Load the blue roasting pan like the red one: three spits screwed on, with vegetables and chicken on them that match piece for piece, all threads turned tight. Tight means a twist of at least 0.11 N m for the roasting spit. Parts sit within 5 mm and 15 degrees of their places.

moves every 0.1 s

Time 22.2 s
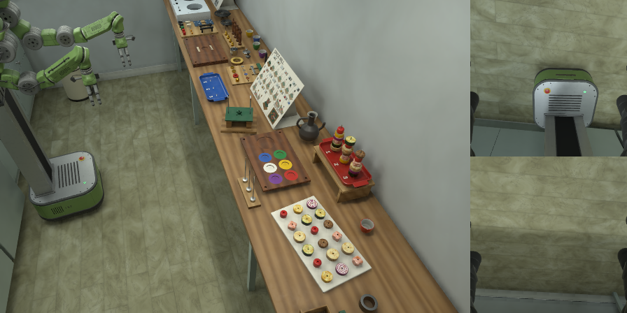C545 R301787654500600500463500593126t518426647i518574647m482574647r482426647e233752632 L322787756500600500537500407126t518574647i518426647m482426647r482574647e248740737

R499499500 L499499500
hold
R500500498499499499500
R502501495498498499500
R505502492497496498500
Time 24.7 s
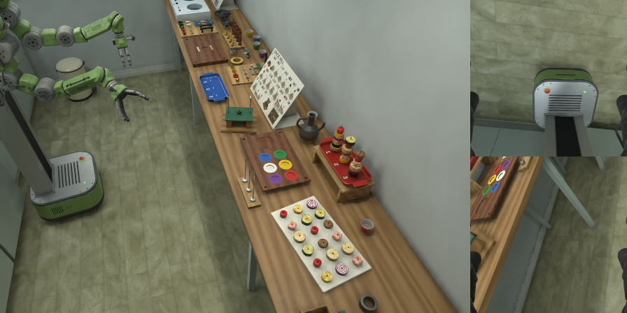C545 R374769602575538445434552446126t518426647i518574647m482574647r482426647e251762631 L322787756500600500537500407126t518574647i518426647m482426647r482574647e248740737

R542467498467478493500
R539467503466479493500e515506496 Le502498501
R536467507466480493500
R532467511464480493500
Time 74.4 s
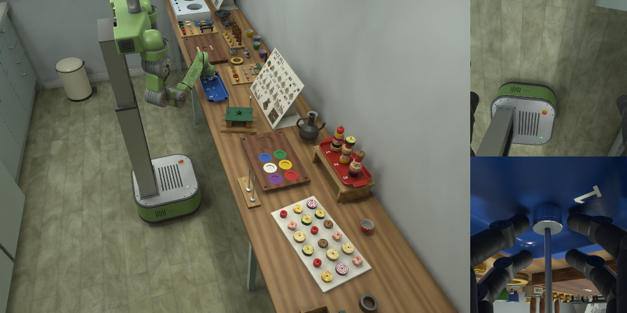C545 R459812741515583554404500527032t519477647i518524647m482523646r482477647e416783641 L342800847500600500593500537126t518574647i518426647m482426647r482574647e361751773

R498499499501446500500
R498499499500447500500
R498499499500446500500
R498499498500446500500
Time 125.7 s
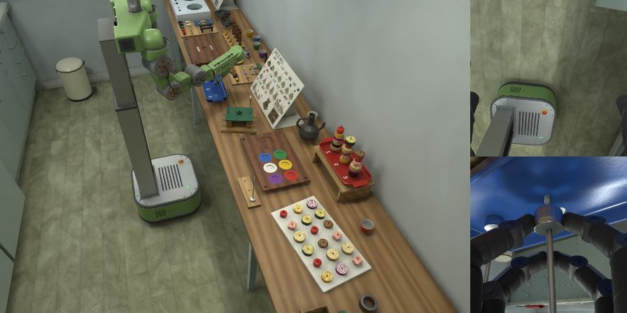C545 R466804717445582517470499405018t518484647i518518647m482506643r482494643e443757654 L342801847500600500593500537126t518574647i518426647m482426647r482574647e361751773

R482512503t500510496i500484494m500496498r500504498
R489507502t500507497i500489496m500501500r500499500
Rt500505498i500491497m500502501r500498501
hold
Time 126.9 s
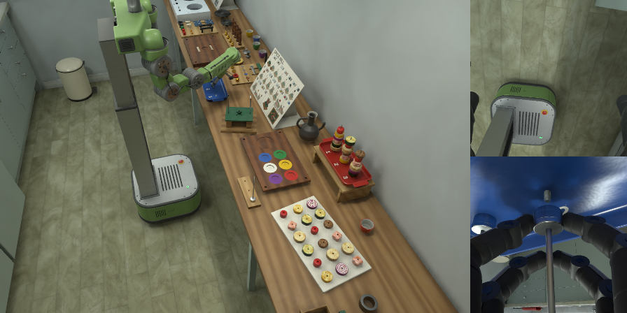C545 R461808719445582517470500404020t518483647i518518647m482508644r482492644e440760653 L342800847500600500593500537126t518574647i518426647m482426647r482574647e361751773

hold
hold
hold
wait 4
R500504499499500500500
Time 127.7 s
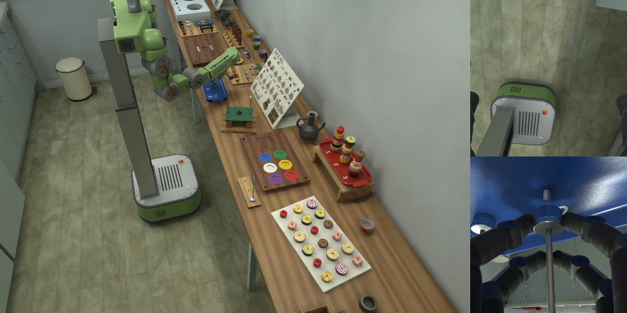C545 R461808719445582517470500405020t518483647i518518647m482508644r482492644e440760653 L342800847500600500593500537126t518574647i518426647m482426647r482574647e361751773

R501508500
R501508500498500501500
R500507499
R499506499
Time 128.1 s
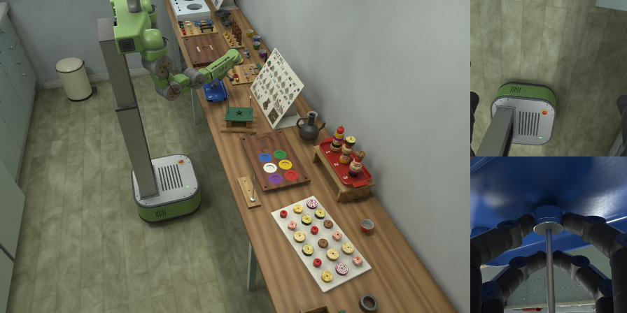C545 R461812719444582515470497405020t518483647i518518647m482508644r482492644e442761655 L342800847500600500593500537126t518574647i518426647m482426647r482574647e361751773

R499505499
R499503499t500507498i500490497m500499500r500501500
hold
R499501499t501508498i500488496m500498499r500502499
Rt501509497i500486495m500496498r500504498
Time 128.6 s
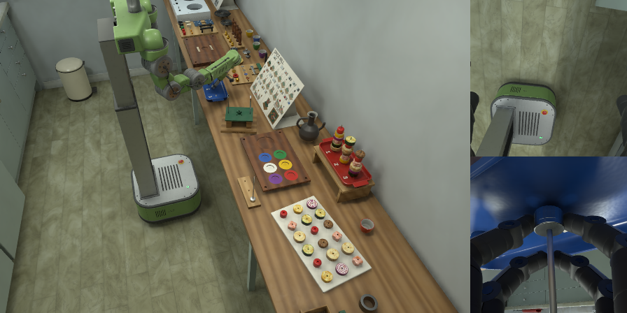C545 R461813719445582515470497405019t518484647i518518647m482508644r482493644e442762655 L342800847500600500593500537126t518574647i518426647m482426647r482574647e361751773

R499501499500502500500t500510496i500483494m500494497r500506497
R499501499500512500500t500511496i500481493m500493497r500507497
R500501499500525500500m500493497r500507497
R500501499501540500500
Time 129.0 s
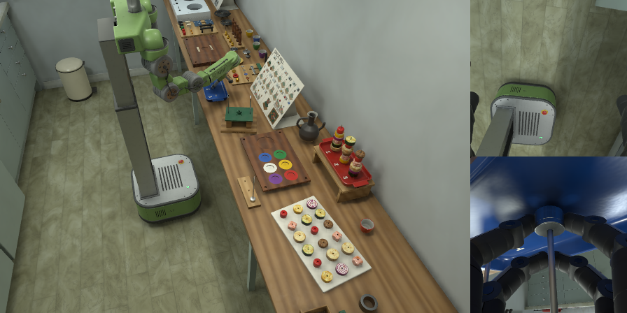C545 R462813719449582525453497412018t518484646i518518647m482506643r482494643e438765650 L342800847500600500593500537126t518574647i518426647m482426647r482574647e361751773

R500501499501551499500
R501501499501556499500
R501501499501557500500
R501501499500557500500
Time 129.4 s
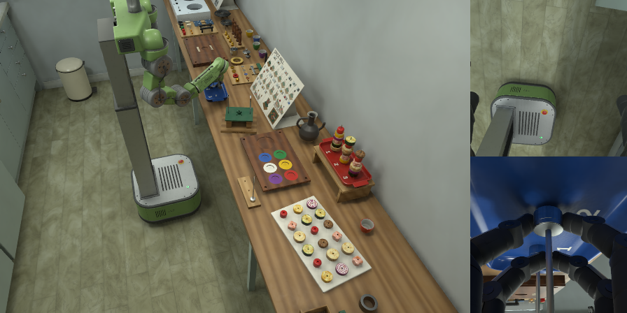C545 R463813721483582554404499471018t518483647i518517646m482506643r482494643e420776634 L341800847500600500593500537126t518574647i518426647m482426647r482574647e361751773

R502501498500558500500
R502501498501558499500
R502501497501557499500t500513495i500483493
R501500497500556499500
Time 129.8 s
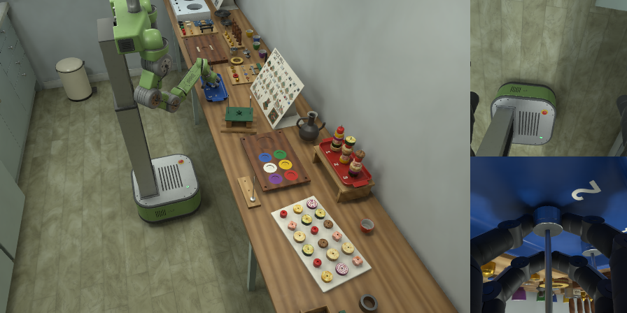C545 R466813720530582548415500553018t518483647i518517646m482506643r482494643e409778625 L341800847500600500593500537126t518574647i518426647m482426647r482574647e361751773

R501500497500555500500
R501500497501556500500
R500500496500557499500
R500500496500557499500
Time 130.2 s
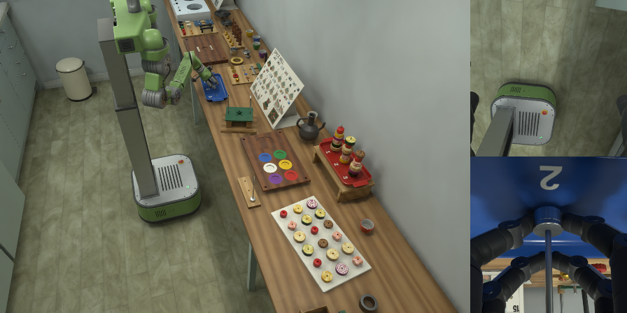C545 R467813718556582510482500598018t518483647i518517646m482506643r482494643e411774638 L342800847500600500593500537126t518574647i518426647m482426647r482574647e361751773

R500500496500556500500
R499499497500547500500
R499499497500534500500
R500499498501519500500
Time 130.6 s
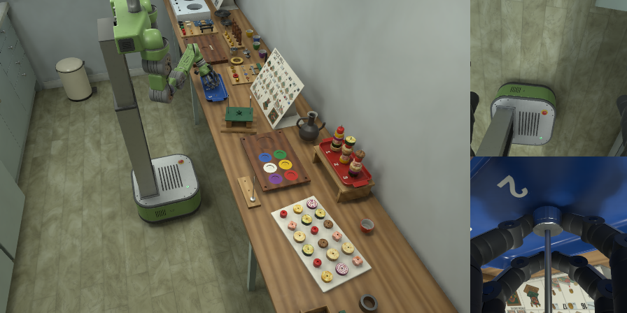C545 R467813716550582472548500588018t518483647i518517646m482506643r482494643e416763659 L342801847500600500593500537126t518574647i518426647m482426647r482574647e361751773

R500499498501507500500t501511495i500486495m500496498r500504498
Rt501510496i500488496m500497499r500503499
Ri500489497m500499500r500501500
Rt500506498i500493498m500501500r500499500
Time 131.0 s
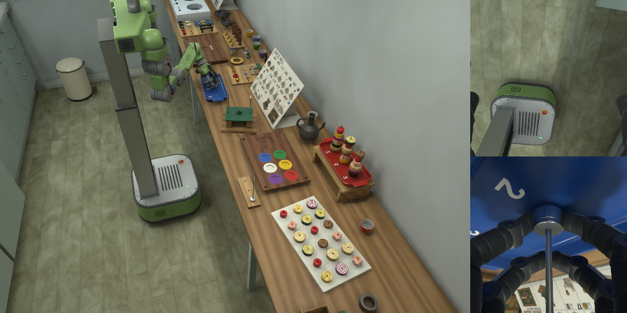C545 R467813716549582469554500584019t519483647i518517647m482507644r482494644e416762660 L342800847500600500593500537126t518574647i518426647m482426647r482574647e361751773

Rt500502499i500497499r500500499
Rt500499500i500500499
Rt500499500i500501500r500499500
Rt500499500i500502500m500501500
Rt500498500i500502500m500502500r500498500
Rt500495500i500505500m500507501r500493501
Rm500511502r500488502
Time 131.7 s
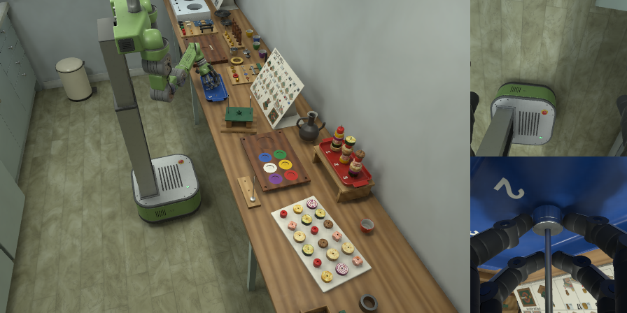C545 R467813716548582470554500584027t519479647i518521647m482510644r482490643e416762660 L342800847500600500593500537126t518574647i518426647m482426647r482574647e361751773

Ri500503500m500511502r500488502
Rt500500499i500501500m500509502r500491502
R499499499500499500500
R499499499500490500500r500497501
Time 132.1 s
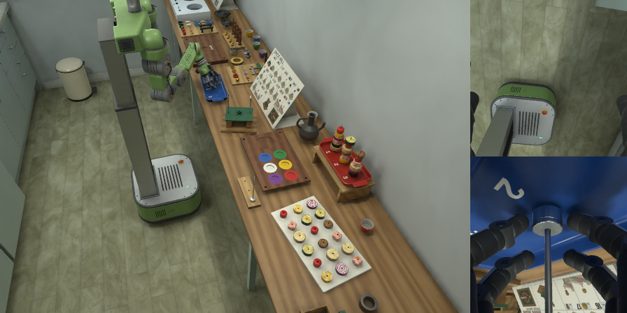C545 R467813716549582470553500585031t519477646i518524647m482522646r482478646e416762660 L342800847500600500593500537126t518574647i518426647m482426647r482574647e361751773

R500500500500477500500
R499501500500462500500
R499500500500450500500m500501500
R499499500500444500500
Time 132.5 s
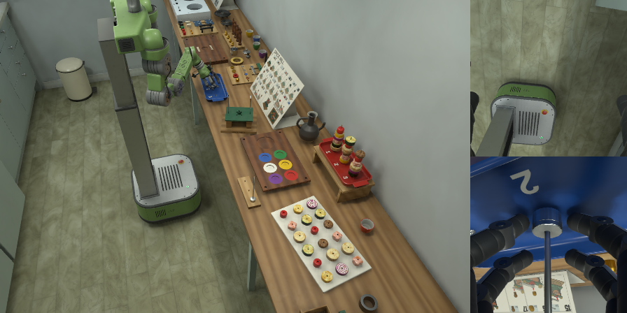C545 R467813718557582498504500600031t519477646i518524647m482523646r482477646e412771644 L342800847500600500593500537126t518574647i518426647m482426647r482574647e361751773

R500499501500443500500
R499499501500444500500
R498499502500444499500
R498500502501444499500
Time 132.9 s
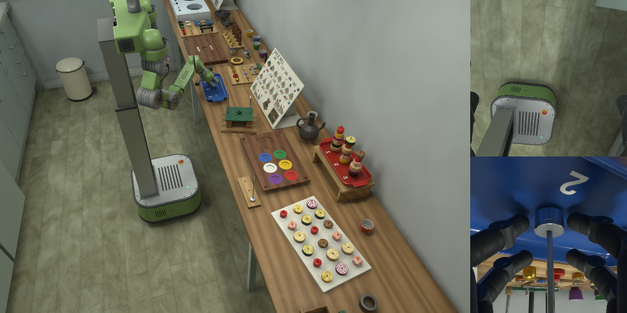C545 R466813719539583541428500569031t519477646i518524647m482523646r482477646e409776626 L342800847500600500593500537126t518574647i518426647m482426647r482574647e361750773

R498500501501444500500
R498499500500443500500
R498499499500442500500
R498499499500442500500
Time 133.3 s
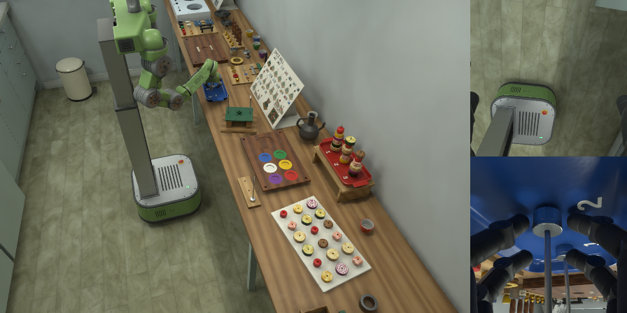C545 R464813720502582557400500504031t519477646i518524647m482524646r482477646e415776629 L341800847500600500593500537126t518574647i518426647m482426647r482574647e361751773

R498500499500442500500
R498500498500442500500
R498499497500443500500
R498498497500443500500
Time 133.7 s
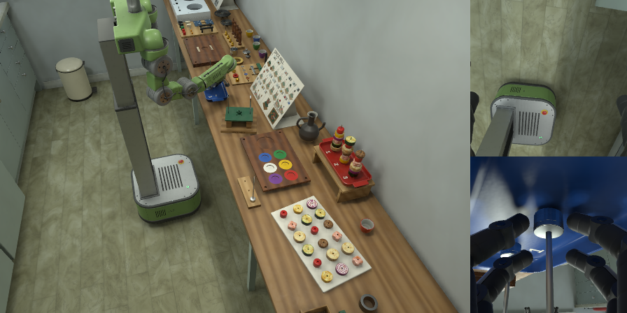C545 R462813719454582534441500419031t519477646i518523647m482524646r482477646e435767646 L342800847500600500593500537126t518574647i518426647m482426647r482574647e361751773

R498498497500444500500
R499498497500453499500
R499498497500465499500t500501500i500498500m500499500r500501500
R499498497500480499500t500506500i500493500m500493500r500507500
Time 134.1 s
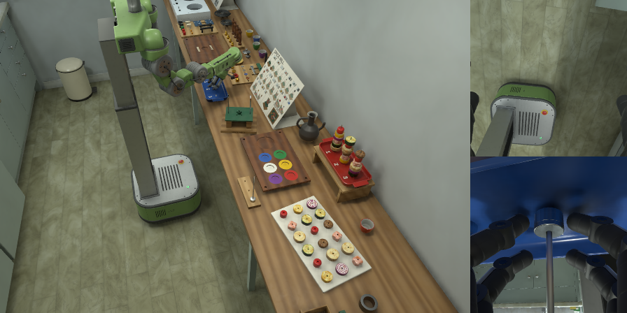C545 R462813718443582496507500400031t519477646i518523647m482523646r482477646e446755663 L342801847500600500593500537126t518574647i518426647m482426647r482574647e361751773

R499498498500493499500t500508500i500492500m500492500r500508500
Rt500503499i500494498m500495498r500505498
Rt500506498i500489496m500491497r500509497
Rt500510495i500484493m500487494r500513494
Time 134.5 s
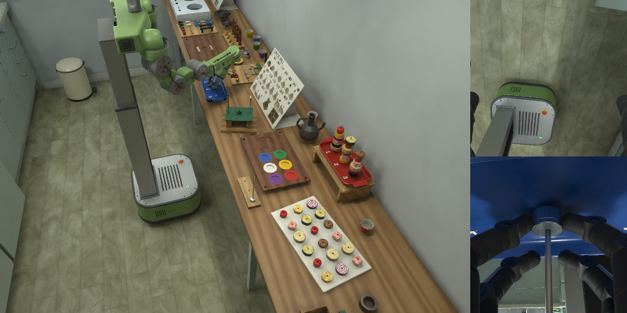C545 R461813717443582492513500401021t519481646i518518646m482515645r482485645e446754664 L342800847500600500593500537126t518574647i518426647m482426647r482574647e361751773

Rt500510496i500485494m500489496
Rt500511496i500484494m500492497r500508497
Rm500496499r500504499
R500499499
hold
R500499499500501500500
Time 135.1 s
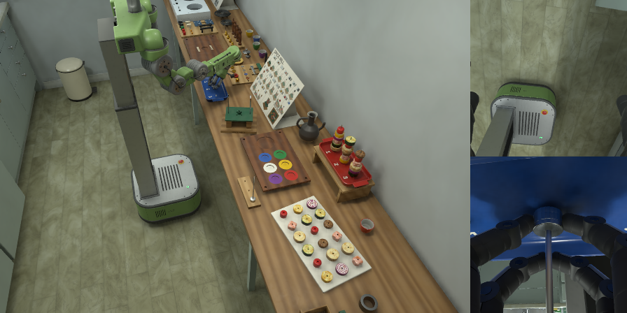C545 R461813717443582492513500401019t518483646i518517646m482507642r482494642e446754664 L342800847500600500593500537126t518574647i518426647m482426647r482574647e361751773

R500499499500509500500
R500499500500521500500
R500499500500537500500
R500499500500550500500
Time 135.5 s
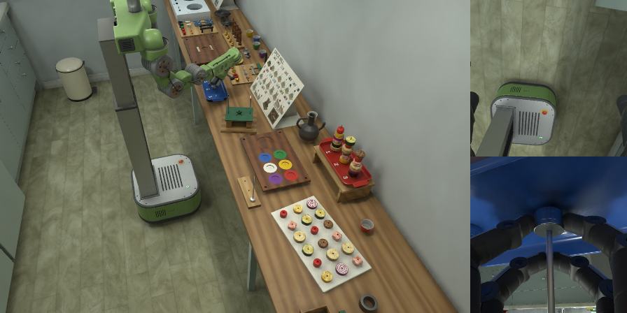C545 R461813718443582504491499400019t518483646i518518646m482507642r482494642e443759657 L342800847500600500593500537126t518574647i518426647m482426647r482574647e361751773

R501499500501555500500
R501499500501556500500
R501499500500557500500
R501500500500557500500
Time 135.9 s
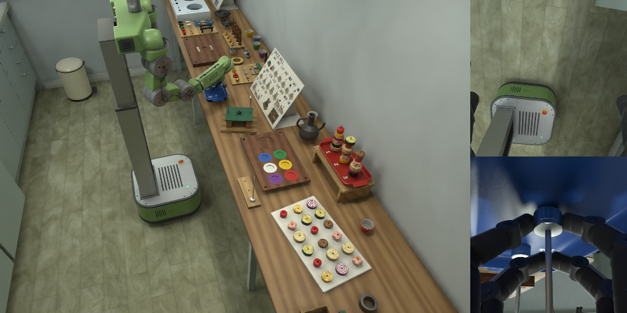C545 R463813720470582548415500447019t518483646i518517646m482507642r482494642e426771638 L342800847500600500593500537126t518574647i518426647m482426647r482574647e361751773

R502500499500557500500
R502499499500557500500
R502499498501556500500
R501499498501556499500
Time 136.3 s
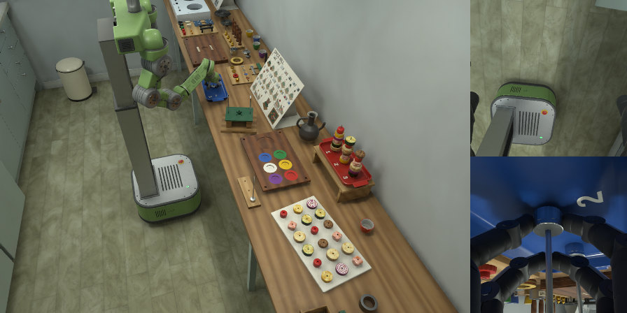C545 R465813720516582554404499528019t518483646i518517646m482507642r482494642e410775625 L341800847500600500593500537126t518574647i518426647m482426647r482574647e361751773

R501499497500556499500
R501499497500555500500
R501500497500555500500
R500500497500557499500
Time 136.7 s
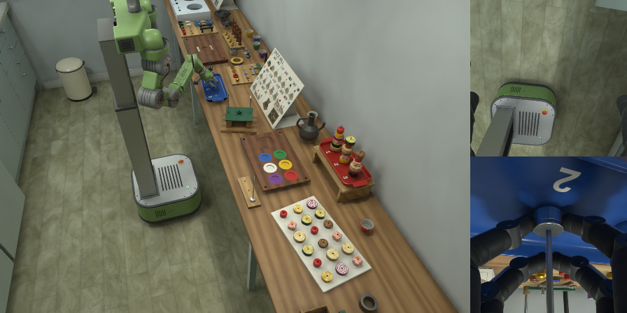C545 R467813719551582525456500590019t518483646i518517646m482507642r482494642e410773631 L342800847500600500593500537126t518574647i518426647m482426647r482574647e361751773

R499499496500557499500
R499499496500556500500
R499499497500548500500
R499498497500537500500t500509497i500485495
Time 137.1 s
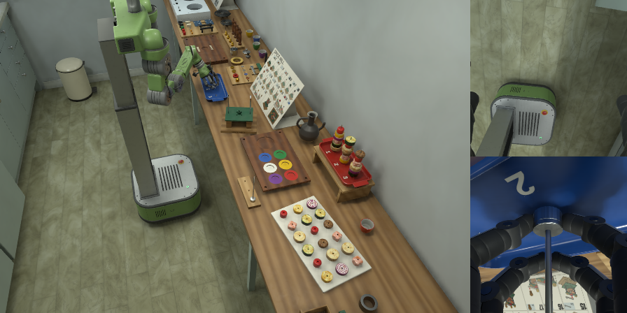C545 R467813717554582481533500594019t518483646i518517646m482507642r482494642e414764654 L342801847500600500593500537126t518574647i518426647m482426647r482574647e361751773

R499498497501522500500t500504499i500493498m500498500r500502500
R499498498501509500500t500500499i500501500m500501500r500499500
Rt500499500
Rt500499500i500502500m500502500r500498500
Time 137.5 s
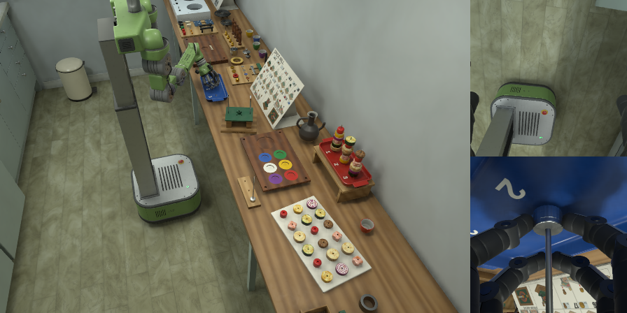C545 R467812716550582470552500586022t518481646i518519647m482508642r482493642e416760660 L342800847500600500593500537126t518574647i518426647m482426647r482574647e361751773

Rt500498500i500502500m500502500r500498500
R500500499t500497499i500503499m500504500r500496500
hold
Rt500499500i500502500m500508502r500492502
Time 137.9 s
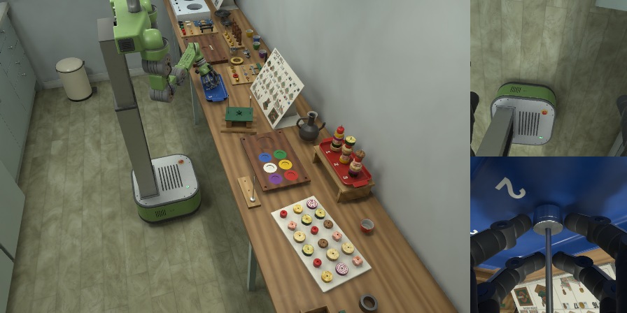C545 R467812716550582471551500586028t518478645i518522646m482511642r482489642e416760660 L342800847500600500593500537126t518574647i518426647m482426647r482574647e361751773

Rt500499501m500509503r500490503
Rm500509503r500491503
R499500499500492500500i500501500m500506502r500493502
R499500499500480500500m500504501
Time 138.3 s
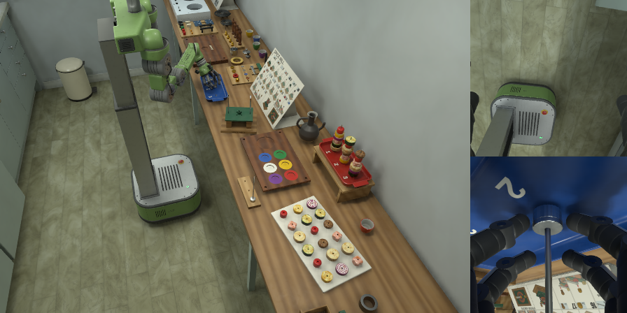C545 R467813716551582473547500588030t518477646i518523646m482521646r482479646e415761658 L342800847500600500593500537126t518574647i518426647m482426647r482574647e361751773

R500500500500465501500
R500500500500452500500m500502501
R499499500500445500500r500499501
R499499501500443500500
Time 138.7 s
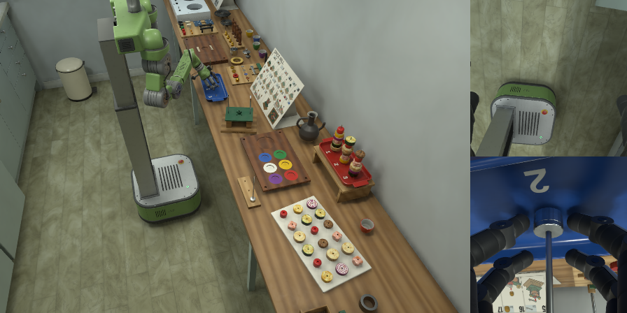C545 R467813718557582503495500600031t518477646i518524646m482523646r482477646e411770638 L342800847500600500593500537126t518574647i518426647m482426647r482574647e361751773

R499499502500444499500
R499499502501445499500
R499500501500445500500e499508483
R498500500500444500500
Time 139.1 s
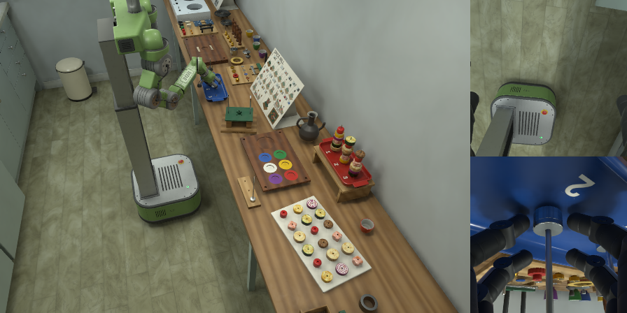C545 R466813720531583547417499555031t518477646i518524646m482524647r482477647e408774624 L341800847500600500593500537126t518574647i518426647m482426647r482574647e361751773

R498500500500443500500
R498499500501443500500
R498499499501443500500
R498499499500443500500
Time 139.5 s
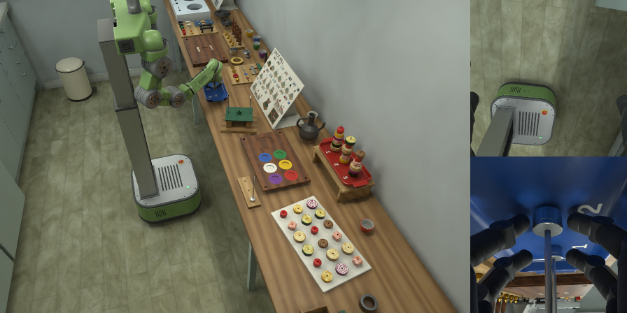C545 R464813720485582555403500475031t518477646i518524646m482524647r482477647e419773632 L341800847500600500593500537126t518574647i518426647m482426647r482574647e361751773

R498500498500443500500
R498499498500443500500
R498498497500443500500
R498498497500443500500
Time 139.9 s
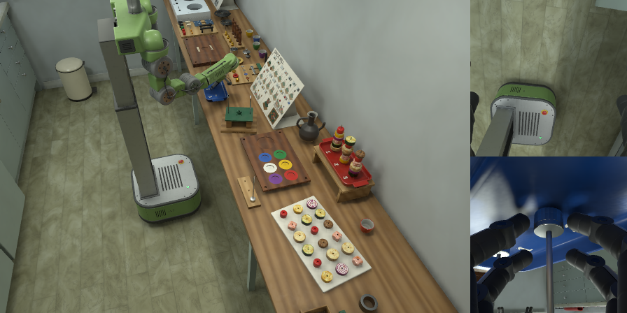C545 R462813719448582525456500410031t518477646i518524646m482524647r482477647e438763650 L342800847500600500593500537126t518574647i518426647m482426647r482574647e361751773

R499498497500451499500
R499498498500463499500m500499500r500501500
R499498498500478499500t500506500i500495500m500493500r500507500
R499498498500491499500t500510500i500489500m500489500r500511500
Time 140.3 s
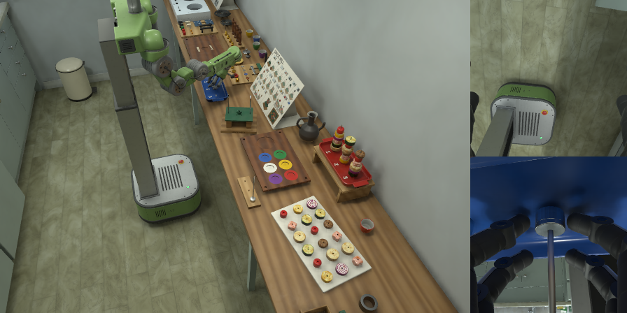C545 R461813718443582493512500401028t518479646i518523646m482522647r482478647e446753664 L342801847500600500593500537126t518574647i518426647m482426647r482574647e361751773

Rt500503499i500495499m500495498r500505498
Rt500505497i500490496m500491496r500509496
Rt500510495i500485493m500488494r500512494
Rt500511496m500489495r500511495
